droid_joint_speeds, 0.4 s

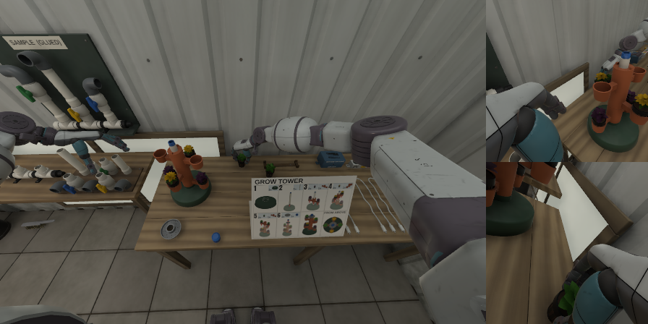R joints 86 24 -109 66 106 -27 -30, 791 -17 57, 0 0 -100, 50 86 0, 44, tips 22 25 153, 30 89 154, 6 89 154. L joints 37 70 -23 81 111 -71 -29, 613 539 282, -21 -37 -90, -87 50 0, 119, tips 22 14 152, 30 -130 154, 6 -130 154. Torso joints 548. Base. Camera 133 -3 785, 66 -2 -75, -4 -100 0

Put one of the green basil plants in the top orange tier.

[0.14, 0.06, -0.05, 0.17, -0.05, -0.04, 0.16, 0.76, 0.000, 0.000, 0.000, 0.000, 0.000, 0.000, 0.000, 0.000, 0.000, -0.01, 0.00, 0.00, 0.00, 0.00, 0.00, 0.00, 0.00, 0.000, 0.000, 0.000, 0.000, 0.000, 0.000, 0.000, 0.000, 0.000, 0.002, 0.000, 0.000, 0.000]
